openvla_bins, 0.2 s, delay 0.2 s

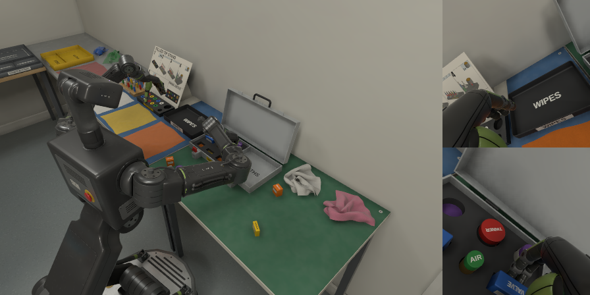R 33 9 1436, 3 79 61, 76 -41 50, 17, tips 14 30 125, 23 62 126, 6 63 125, -10 43 56, -22 42 51. L -327 -254 1452, 2 79 62, -61 50 -61, 96, tips 15 12 123, 21 -106 124, 4 -106 125, -13 -107 122, -28 -104 102. Base. Camera 937, -2 -79 -62

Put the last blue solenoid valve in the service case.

128 128 128 128 128 128 60 128 122 129 128 133 128 128 132 129 128 128 128 128 128 128 128 128 128 128 128 128 255 128 128 128 128 128 128 128 128 128 128 128 128 128 128 128 128 128 128
